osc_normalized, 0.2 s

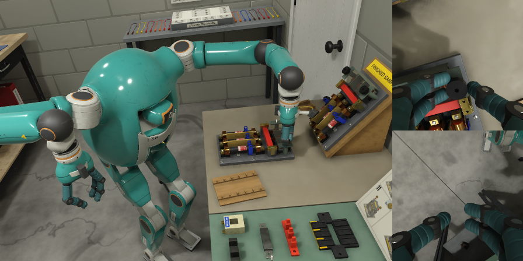R 331 -405 173, 0 0 -100, -5 100 0, 17, tips 0 -17 145, 12 16 146, -12 16 147. L 567 192 77, 0 0 -100, 39 -92 0, 21, tips 0 20 146, 12 -17 146, -12 -18 147. Base. Camera 964 -596 772, -59 56 -59, 74 66 -11

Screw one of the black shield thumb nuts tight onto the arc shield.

[0.000, 0.000, 0.000, 0.000, 0.000, 0.000, 0.74, 0.000, 0.000, 0.000, 0.000, 0.000, 0.000, 0.000, 0.000, 0.000, -0.006, -0.002, -0.003, 0.002, -0.007, -0.662, 0.70, 0.000, -0.009, -0.002, 0.000, 0.010, 0.003, 0.000, -0.007, -0.001, 0.000, 0.000, 0.000]
